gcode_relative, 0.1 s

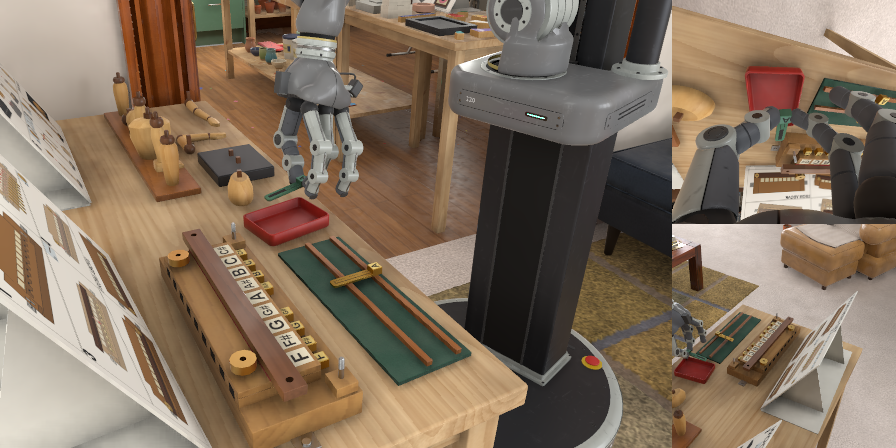R 498 -124 87, 24 10 -96, 8 99 12, 9, tips 0 -16 175, 30 60 178, 0 17 177, -30 61 178. Camera 1088 528 476, -63 -62 -48, -71 71 1

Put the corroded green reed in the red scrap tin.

G91 G1 X-0.4 Y-1.0 Z-11.6 A0.0 B0.0 C0.0 S0.0
